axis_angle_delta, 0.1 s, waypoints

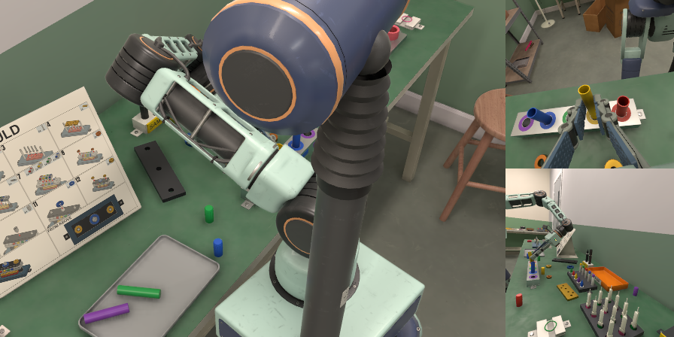R 355 -256 92, -69 -20 -69, -27 96 0, 17. Base. Camera -313 525 1051, 48 -52 -70, -73 -68 1

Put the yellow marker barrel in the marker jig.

position: 0.2 0.1 -0.3; rotation: -0.24 0.97 0.01 3.2; gripper: 0.9
base: 0.0 0.0 0.0
